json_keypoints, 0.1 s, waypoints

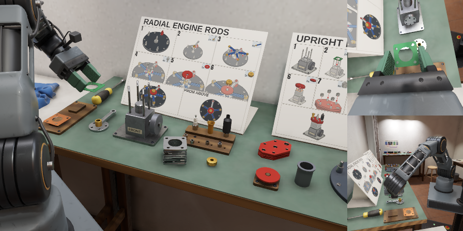R 374 359 121, 37 -67 -64, -88 -47 -1, 58. Base. Camera -5 -469 488, 57 66 -48, 76 -65 2
{"arm": {"points": [330.3, 439.3, 198.5, 408.7, 376.8, 122.0, 340.2, 340.5, 120.9]}, "base": [0.0, 0.0, 0.000]}

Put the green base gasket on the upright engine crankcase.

{"arm": {"points": [355.4, 364.1, 246.6, 432.7, 301.1, 170.1, 366.8, 265.7, 169.3]}, "base": [0.4, 0.0, -0.001]}
